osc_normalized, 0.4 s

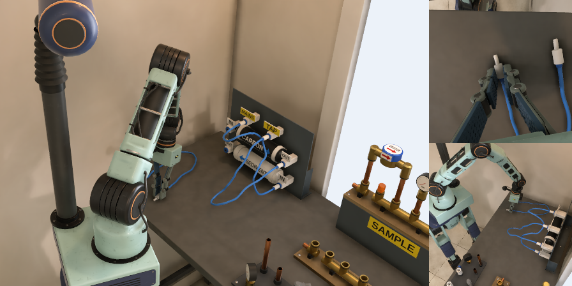R 254 365 22, -13 -11 -99, -60 80 -1, 12. Base. Camera -206 -1016 1226, 35 75 -56, 92 -39 6

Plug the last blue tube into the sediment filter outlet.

[0.002, 0.004, 0.107, -0.001, 0.007, -0.027, 1.00, 0.000, 0.000, 0.000]
